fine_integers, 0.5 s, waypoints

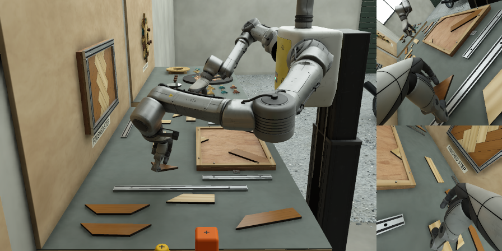R 452 -340 80, 5 -5 -100, 78 63 0, 33, tips 14 16 124, 16 85 126, 7 47 80, -11 44 71. L 573 353 81, 10 -3 -99, 28 96 0, 26, tips 15 -21 123, 17 -77 124, 7 -48 68, -11 -47 60. Base. Camera 465 1402 579, 2 -95 -32, -100 -1 -2
45175,-34016,8023,13272,27740,-421,3324,1393,1643,12384,1602,8467,12572,673,4707,8001,-1084,4371,7137,57337,35252,8081,4225,30065,-161,2602,1472,-2052,12252,1690,-7721,12400,675,-4826,6793,-1068,-4656,6049,0,0,0

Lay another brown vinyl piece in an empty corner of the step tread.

54871,-30217,6955,5653,31517,67,3332,1393,1630,12392,1603,8484,12576,674,4716,7925,-1082,4353,7115,48844,25792,6985,7682,29555,-410,1091,1572,-3252,11950,1927,-6505,12030,674,-4778,6831,-1067,-4665,6052,6,4,-1
